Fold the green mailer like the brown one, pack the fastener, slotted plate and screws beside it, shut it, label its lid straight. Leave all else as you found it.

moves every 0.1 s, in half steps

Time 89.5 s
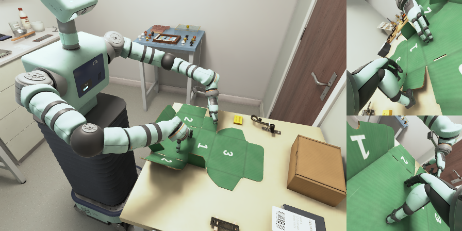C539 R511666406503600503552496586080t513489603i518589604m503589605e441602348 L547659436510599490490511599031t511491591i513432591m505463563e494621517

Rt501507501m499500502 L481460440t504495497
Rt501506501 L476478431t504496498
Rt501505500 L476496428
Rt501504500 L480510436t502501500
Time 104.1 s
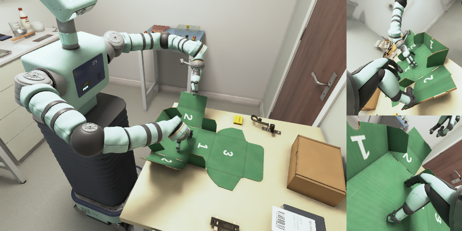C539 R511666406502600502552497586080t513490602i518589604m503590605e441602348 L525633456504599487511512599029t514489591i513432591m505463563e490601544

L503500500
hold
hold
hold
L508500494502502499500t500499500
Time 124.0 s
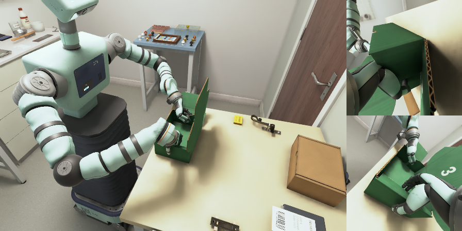C539 R499657391500600501551500586051t513508604i518571605m503572605e424625341 L522659436581555479526499597000t513469591i516457591m506463553e479635539

R498498501m500498500
hold
Rt500503500i500496500m501500500
Rt500505500i500494500
Rt500505500
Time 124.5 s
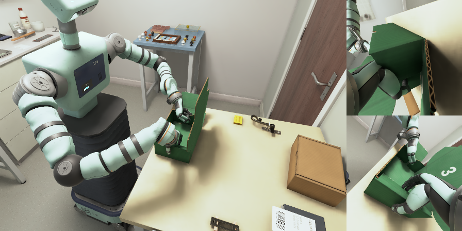C539 R499657391500600500551500586047t513510604i518568605m504572605e424625341 L522659436581555479526499597000t513469591i516457591m506463553e479635539

Rt500505500i499500500
Rt500504500i500501500
Rt500505500i500495500m500498500
Ri500493500m500497500
R500498500t500505500m500496500
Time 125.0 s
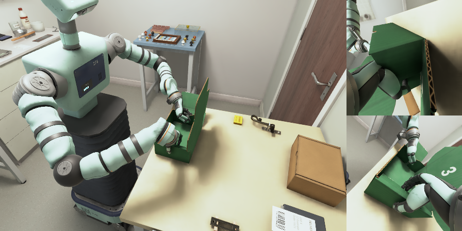C539 R499657391500600500551500586042t513514605i518567605m504571605e424625341 L522659436581555479526499597000t513469591i516457591m506463553e479635539

Rt500508499i500493500
Rt500509498i500493499m500496499
Rt500511498i499492499
R497498500499498498500t501512498i499492499m500496499
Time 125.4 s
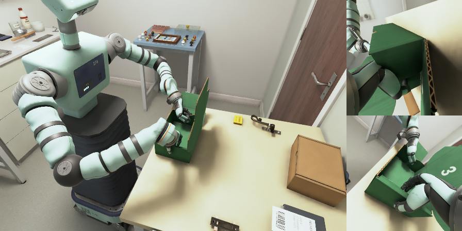C539 R499657391500600500551500586037t513516604i518564605m504568605e424625341 L522659436581555479526499597000t513469591i516457591m506463553e479635539

R499498498t501513498i500492499m500496500
R500498497499496498500t502513498i500492499
R499498498499494498500t501514497i500491498m500496500
R497498497497496497500t501515496i500490498m500496499
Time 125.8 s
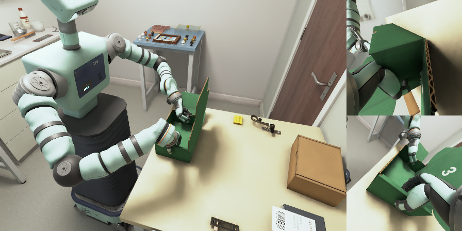C539 R499657390501600499548500587028t513520604i518560605m504564605e424625341 L522659436581555479526499597000t513469591i516457591m506463553e479635539

R497500497497496497500t501516496i500489498m500496499
R499498498500496497500t501515496i499489498m500496499
R500498497500496497500t501515496i499490498m500496500
R500498497499496498500t501516495i499490497m500496500
